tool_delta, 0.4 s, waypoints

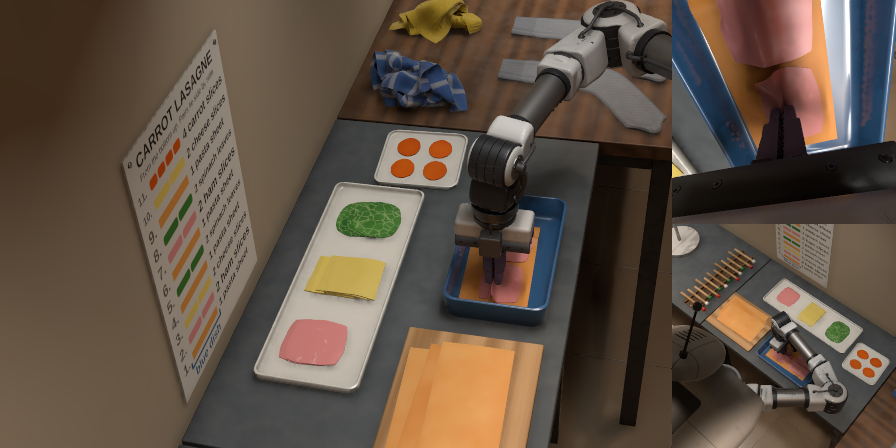R 145 1154 1222, 1 100 2, 96 0 -28, 3. Base. Camera 1980, -6 64 76, 100 9 0

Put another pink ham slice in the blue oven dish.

R500499507500500500533
